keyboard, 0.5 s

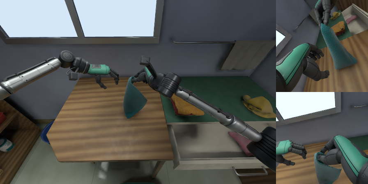R -19 325 417, -71 64 31, 32 -11 94, 0, tips 15 38 125, 16 54 126, 6 45 63, -10 43 56, -22 42 51. L -146 383 447, 24 97 8, -91 25 -33, 50, tips 15 -14 124, 21 -79 125, 4 -80 125, -13 -80 122, -28 -81 110. Base. Head 0 41. Camera 1375, 0 70 71, 100 0 0

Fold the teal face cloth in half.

R> d6 r17 s3 k1 q2 l4 L> a14 r8 s6 k2 q2 l1
